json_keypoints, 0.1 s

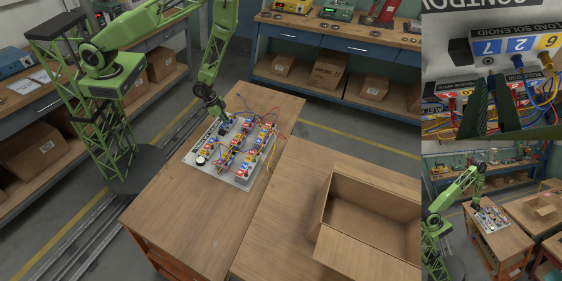R 705 -42 65, 54 -7 -84, 14 99 1, 13. Base. Camera 768 -945 883, -12 67 -73, 99 17 0
{"arm": {"points": [639.8, -34.3, 165.6, 702.5, -58.8, 64.8, 707.0, -26.1, 65.1]}, "base": [0.0, 0.0, 0.000]}

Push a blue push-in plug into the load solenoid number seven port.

{"arm": {"points": [639.7, -35.3, 156.4, 703.5, -53.3, 55.9, 706.2, -33.5, 56.1]}, "base": [0.0, -0.1, 0.000]}
